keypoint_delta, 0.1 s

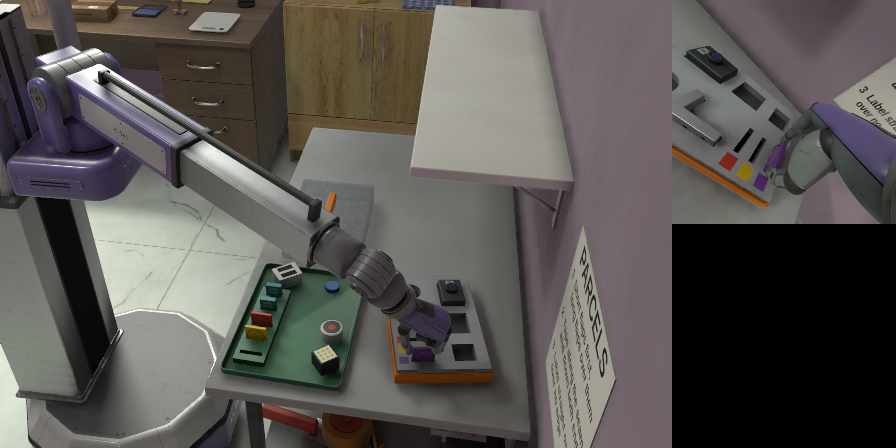R 170 931 872, 0 100 1, 100 0 4, 18, tips 15 18 122, 15 70 123, 7 32 70, -7 29 64, -17 31 57. Base. Camera 997, 0 59 80, 100 0 0

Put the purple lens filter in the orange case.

R500506500515501501485501500t502522495i503477495m500500500r500500498l500500501
